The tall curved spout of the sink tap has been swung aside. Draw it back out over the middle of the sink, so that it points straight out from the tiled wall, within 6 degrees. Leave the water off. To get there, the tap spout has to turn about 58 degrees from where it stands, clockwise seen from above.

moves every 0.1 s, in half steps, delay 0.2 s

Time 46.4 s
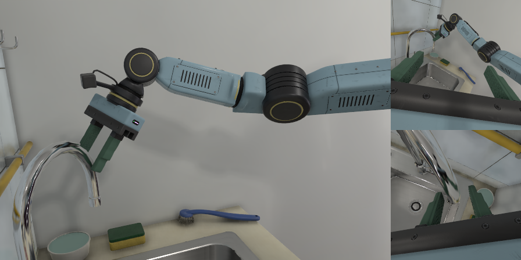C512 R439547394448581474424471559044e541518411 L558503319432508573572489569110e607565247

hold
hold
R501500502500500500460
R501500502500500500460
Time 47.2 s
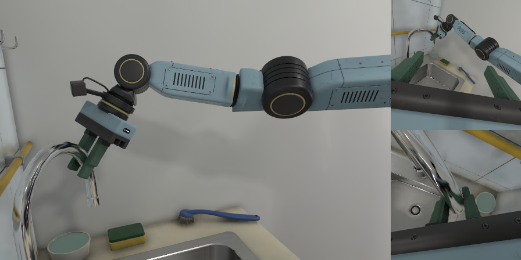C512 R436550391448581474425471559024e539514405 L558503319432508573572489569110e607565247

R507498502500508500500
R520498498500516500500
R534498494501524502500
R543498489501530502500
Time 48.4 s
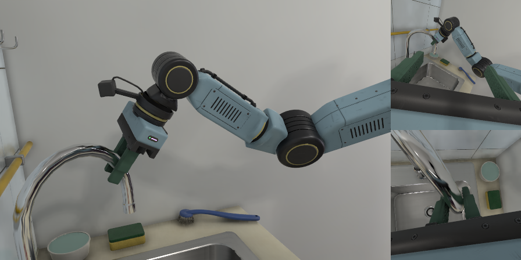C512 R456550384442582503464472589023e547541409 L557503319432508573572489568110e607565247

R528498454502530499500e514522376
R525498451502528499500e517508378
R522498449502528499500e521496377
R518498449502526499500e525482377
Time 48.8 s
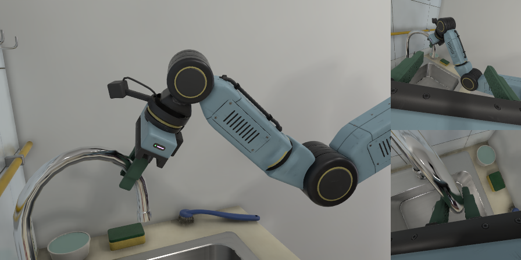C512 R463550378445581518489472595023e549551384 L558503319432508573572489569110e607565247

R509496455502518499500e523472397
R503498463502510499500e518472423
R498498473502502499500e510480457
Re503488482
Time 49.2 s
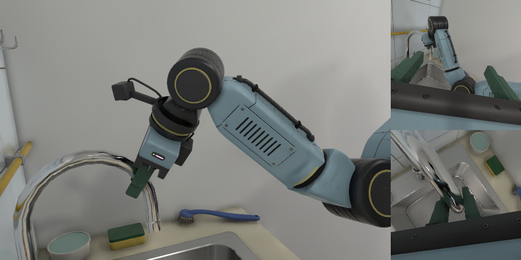C512 R468550371450581529510472595023e555549360 L558503319432508573572490569110e607565247

hold
hold
R498502499500500500500
hold
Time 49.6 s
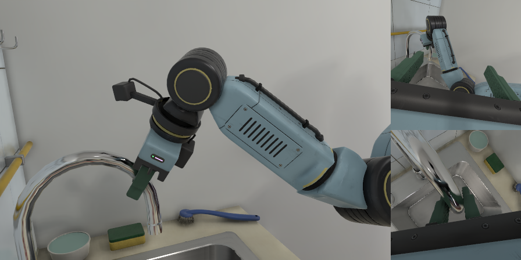C512 R469550370450581531512472595023e557548354 L558503319432508573572490569110e607565247

hold
hold
R497502497500500500516
hold
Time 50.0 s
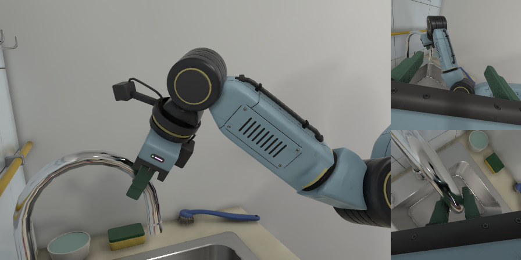C512 R469550370450581530513472595023e557548354 L558503319432508573572489568110e607565247

R499502496
hold
R503496497502498499529
R507484489503494497500
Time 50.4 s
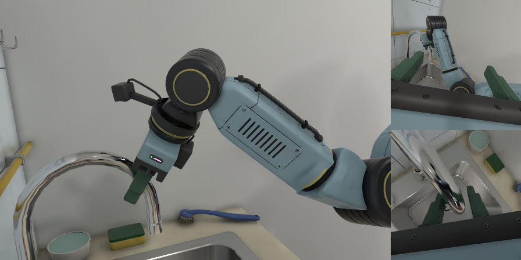C512 R468550369450581530513472595039e557548354 L557503319432508573572489569110e607565247

R518470482501492498500
R536458487501492502500
R554452498501492504500
R564460510503488503500
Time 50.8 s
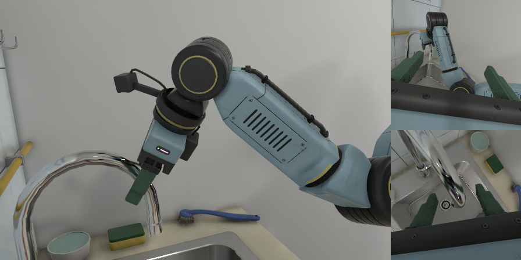C512 R472545367449581529508471595068e557547353 L557503319432508573572489569110e607565247

R565470522503486503500
R561480527503484503500e517532509
R554488527503482503500
R542496523503486503500
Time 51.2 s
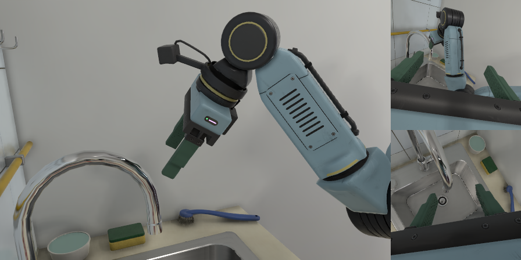C512 R485537370444579525500470595068e561551350 L558503319432508573572489568110e607565247

R528498517501490502500
R513500509
hold
hold
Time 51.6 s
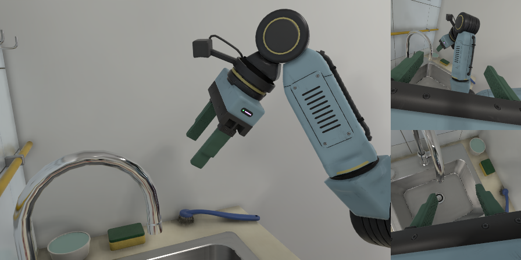C512 R493536374440577520492468595068e564556352 L558503319432508573572489568110e608565247

hold
hold
hold
hold
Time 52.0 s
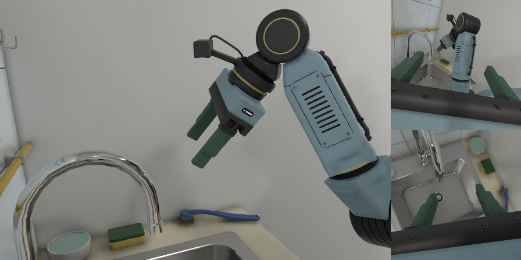C512 R494536375440577520492468595068e564556352 L558503319432508573572489569110e608565247

hold
hold
hold
hold
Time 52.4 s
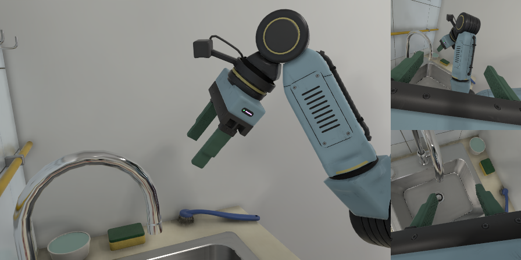C512 R494536375440577521492468595068e564556352 L558503319432508573572489569110e607565247

hold
hold
hold
hold
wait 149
done
